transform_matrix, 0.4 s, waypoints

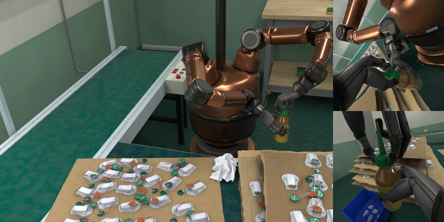R 449 37 119, 43 74 -52, 86 -51 -1, 48, tips 14 13 105, 17 72 106, 3 74 105, -10 78 102. L 444 27 200, 0 0 -100, 52 85 1, 26, tips 14 -20 105, 20 -58 105, 5 -59 105, -8 -36 47. Camera 1469 -963 1043, -79 34 -51, 43 90 -7
right matrix: 0.273 0.863 0.426 0.449 0.441 -0.506 0.741 0.037 0.855 -0.015 -0.519 0.119; gripper: 0.048; thumb: 0.014 0.013 0.105; index: 0.017 0.072 0.106; middle: 0.003 0.074 0.105; ring: -0.010 0.078 0.102
left matrix: -0.853 0.522 0.005 0.444 0.522 0.853 0.004 0.027 -0.002 0.006 -1.000 0.200; gripper: 0.026; thumb: 0.014 -0.020 0.105; index: 0.020 -0.058 0.105; middle: 0.005 -0.059 0.105; ring: -0.008 -0.036 0.047

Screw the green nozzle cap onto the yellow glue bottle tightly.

right matrix: 0.271 0.861 0.431 0.448 0.446 -0.509 0.737 0.038 0.853 -0.008 -0.521 0.119; gripper: 0.033; thumb: 0.015 0.043 0.098; index: 0.017 0.055 0.105; middle: 0.004 0.066 0.105
left matrix: -0.122 0.992 -0.004 0.442 0.992 0.122 0.003 0.024 0.003 -0.003 -1.000 0.199; gripper: 0.010; thumb: 0.013 -0.043 0.097; index: 0.019 -0.048 0.102; middle: 0.005 -0.048 0.101
